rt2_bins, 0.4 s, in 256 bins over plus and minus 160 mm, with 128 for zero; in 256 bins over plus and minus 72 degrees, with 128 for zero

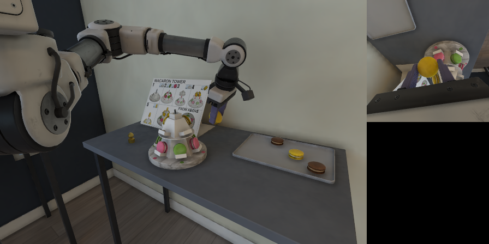R 717 -170 1029, 29 26 -92, -94 28 -21, 47. Base. Camera 104 -311 1225, 87 38 -32, 39 -92 -5

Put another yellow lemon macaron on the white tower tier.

0 115 189 138 146 138 116 159 128 128 128
